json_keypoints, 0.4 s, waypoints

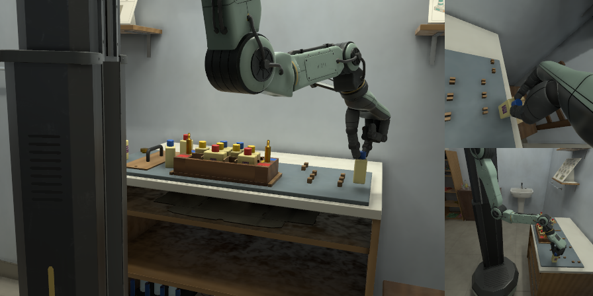R 479 396 115, 1 0 -100, 84 54 1, 5, tips 19 38 148, 22 72 150, 8 53 83, -14 49 74. Base. Camera 113 -706 327, 1 98 -19, 100 0 3
{"arm": {"points": [478.1, 395.3, 234.7, 468.2, 389.1, 114.6, 489.3, 402.7, 114.8], "thumb": [19.5, 38.4, 148.4], "index": [21.9, 72.3, 150.2], "middle": [7.9, 53.1, 82.6], "ring": [-13.5, 48.8, 73.6]}, "base": [0.0, 0.0, 0.000]}

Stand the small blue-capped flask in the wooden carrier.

{"arm": {"points": [412.4, 422.6, 287.6, 406.3, 415.3, 167.6, 420.0, 429.9, 167.7], "thumb": [20.4, 49.4, 145.6], "index": [23.3, 61.2, 147.0], "middle": [8.0, 53.2, 77.2], "ring": [-13.5, 50.7, 68.8]}}
